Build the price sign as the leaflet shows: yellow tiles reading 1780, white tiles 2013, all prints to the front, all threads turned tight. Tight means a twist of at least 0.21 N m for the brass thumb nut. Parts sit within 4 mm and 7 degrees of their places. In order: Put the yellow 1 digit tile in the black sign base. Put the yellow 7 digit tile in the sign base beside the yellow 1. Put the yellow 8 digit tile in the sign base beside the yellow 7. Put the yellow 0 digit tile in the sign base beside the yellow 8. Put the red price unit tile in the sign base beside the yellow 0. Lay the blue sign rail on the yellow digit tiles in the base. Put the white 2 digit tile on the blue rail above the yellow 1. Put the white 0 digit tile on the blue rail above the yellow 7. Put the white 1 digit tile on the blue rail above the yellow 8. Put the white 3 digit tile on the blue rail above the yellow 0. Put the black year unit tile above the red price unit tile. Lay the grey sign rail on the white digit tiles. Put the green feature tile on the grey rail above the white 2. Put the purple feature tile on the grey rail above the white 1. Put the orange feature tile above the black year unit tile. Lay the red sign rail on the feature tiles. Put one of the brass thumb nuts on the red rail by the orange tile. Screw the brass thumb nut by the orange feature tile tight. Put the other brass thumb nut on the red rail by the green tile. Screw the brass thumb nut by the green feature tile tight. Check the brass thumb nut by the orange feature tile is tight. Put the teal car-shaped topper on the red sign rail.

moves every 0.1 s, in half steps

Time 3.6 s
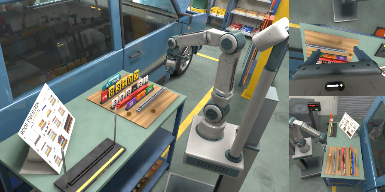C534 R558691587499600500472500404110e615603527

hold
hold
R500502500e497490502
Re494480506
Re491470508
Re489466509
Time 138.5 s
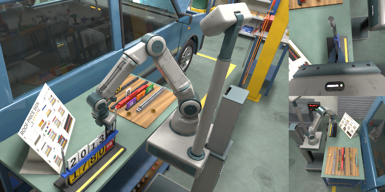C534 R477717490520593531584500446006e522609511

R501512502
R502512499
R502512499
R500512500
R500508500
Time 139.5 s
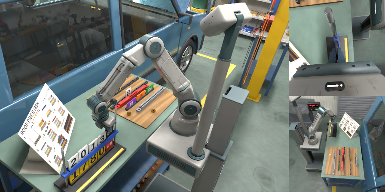C534 R477721490520593531584500446006e520610511

hold
R500500500
hold
hold
hold
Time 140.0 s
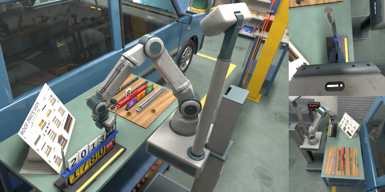C534 R477721490520593531584500446006e520610511

R500500500500500500522
hold
hold
hold
hold
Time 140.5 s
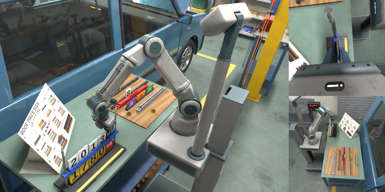C534 R477721490520593531584500446028e520610511

R500486500
R500464500500500500504
R501434502
R505410504
R509394511
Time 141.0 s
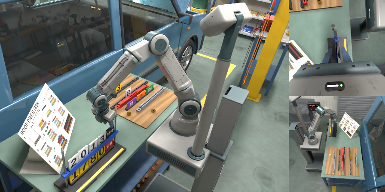C534 R477709490520593531584500446032e527605512

R511390519498500501500
R521402537495500503500
R535420558493500504500
R546452577493500504500
R551486591493500504500
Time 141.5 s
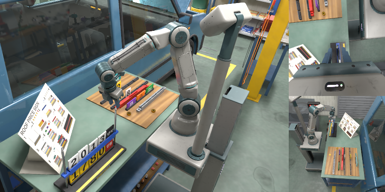C534 R484686502517595527584501446032e549595515

R549512599493500504500
R548526601493500504500
R547532600493500504500
R546536598493500504500
R543536597493500504500
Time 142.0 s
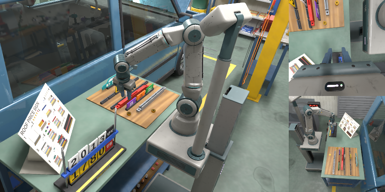C534 R497693527513597521584500446032e565591516

R543538597493500504500
R543538597491500505500
R543540597492500507500
R544540599494500506500
R545540596493500504500
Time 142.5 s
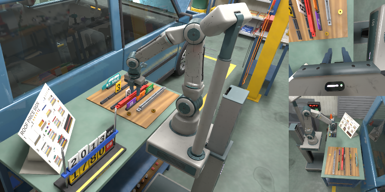C534 R509703553508599514584501446032e567591519

R543538597493500504500
R543540597493500504500
R543540597494500506500
R543540597494500506500
R543540597496500505500
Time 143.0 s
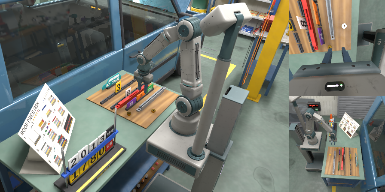C534 R520713578504600507584500446032e562593531

R543542597495500503500
R542542595495500503500
R543542597495500503500
R542546595496500505500
R541550594497500504500
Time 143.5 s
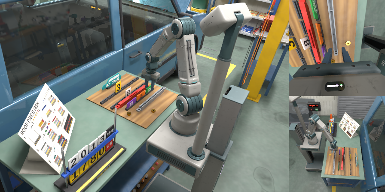C534 R532724603501600502584500446032e559600552

R539556586498500501500
R534562577498500501500
R525560557
R514552533
R505534513
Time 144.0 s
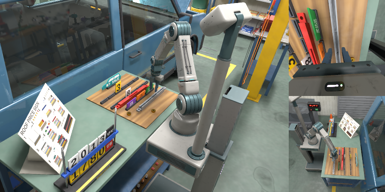C534 R539738620500600500584500446032e559611571

hold
hold
hold
hold
hold
